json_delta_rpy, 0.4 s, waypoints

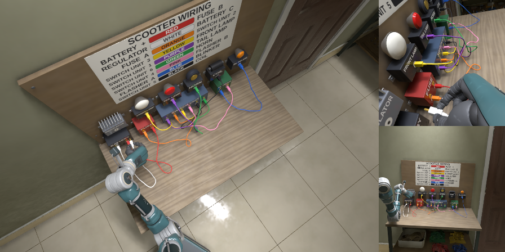R 484 -473 180, 70 -26 -67, -53 -81 -24, 0, tips 15 37 124, 16 58 125, 7 45 63, -10 42 56, -22 42 51. Base. Camera 142 -376 1127, 17 -29 -94, -87 -50 0

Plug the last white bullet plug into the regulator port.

{"arm": {"position": {"x": 58.9, "y": -1.2, "z": -0.4}, "rotation": {"roll": 1.2, "pitch": -1.0, "yaw": 5.5}, "thumb": {"thumb_x": 4.5, "thumb_y": 25.0, "thumb_z": -11.0}, "index": {"index_x": 5.0, "index_y": -25.0, "index_z": -12.0}, "middle": {"middle_x": 0.0, "middle_y": 0.0, "middle_z": -0.1}, "ring": {"ring_x": -0.5, "ring_y": -0.5, "ring_z": 0.7}, "little": {"little_x": 0.4, "little_y": 0.0, "little_z": -0.1}}, "base": {"forward": -0.1, "left": -0.2, "turn_left": 0.0}}
